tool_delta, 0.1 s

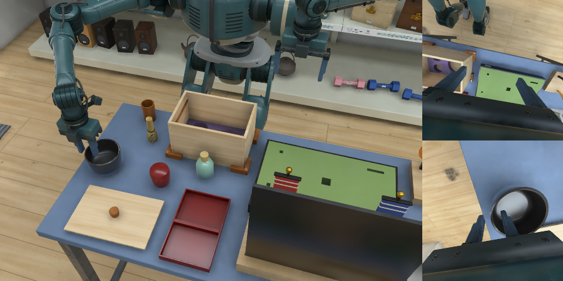R -383 850 750, 0 100 -1, 96 0 -28, 36. L 230 644 847, 0 100 0, 95 0 -31, 110. Base. Camera 1666, -1 74 68, 100 2 0

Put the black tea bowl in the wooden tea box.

R500500500500500500464 L500500500 B500500500
